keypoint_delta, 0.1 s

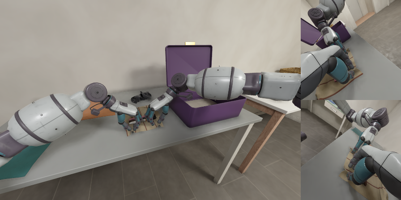R 35 395 489, -9 100 -2, -95 -9 -29, 19, tips 22 42 151, 30 81 154, 6 82 154. L -100 397 440, 7 100 3, -95 8 -29, 8, tips 23 -48 150, 30 -73 153, 6 -79 153. Base. Head -16 28. Camera 1216, 0 47 88, 100 0 0

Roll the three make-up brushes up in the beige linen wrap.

R501504500511501505489499498t499488503i500501500m500501500 L500503501493501497507500501t499506502i500498501m500500500 B500500500
